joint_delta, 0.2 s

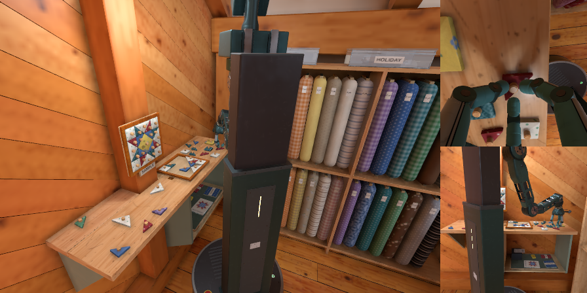R joints 8 16 97 15 -75 159, 526 -34 34, 0 0 -100, -97 -25 0, 18, tips 0 -16 153, 15 9 153, -15 9 153. Torso joints 682. Base. Camera -746 324 635, 87 -25 -42, -27 -96 1

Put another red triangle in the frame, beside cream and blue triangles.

R500495484502521494492t500506497i492495496m508496496 B500500500
